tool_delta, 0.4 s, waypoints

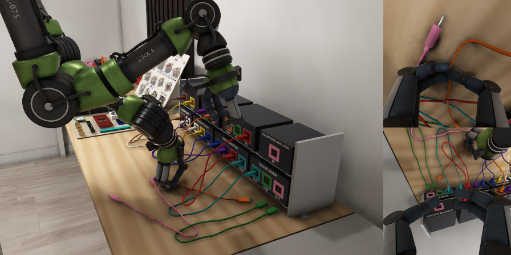R 73 278 759, 9 95 31, -45 -24 86, 24, tips 0 -21 130, 12 20 131, -12 20 131. L -56 526 893, 3 100 -2, 61 0 79, 0, tips 0 8 128, 12 -4 130, -12 -3 130. Base. Camera 1305, 0 36 93, 100 0 0

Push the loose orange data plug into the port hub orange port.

R500500500t500500500i500500500m500500500 L509501489500500500500t500491494i500507495m500506496
